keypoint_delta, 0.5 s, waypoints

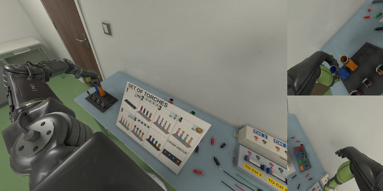R 391 89 207, 0 100 -1, 14 1 99, 96, tips 15 -12 123, 21 106 124, 4 106 125, -13 107 122, -28 104 102. L -366 527 604, -1 100 0, -76 -1 -65, 21, tips 15 -29 124, 24 -65 124, 6 -67 125, -10 -40 60, -21 -39 55. Base. Head 38 47. Camera 620, 0 73 68, 100 0 0

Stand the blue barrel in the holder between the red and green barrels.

R501500499497500501500500500 L500474500510501510488501491t501480493i499507498m500511495r500499497l500498497 B500500500
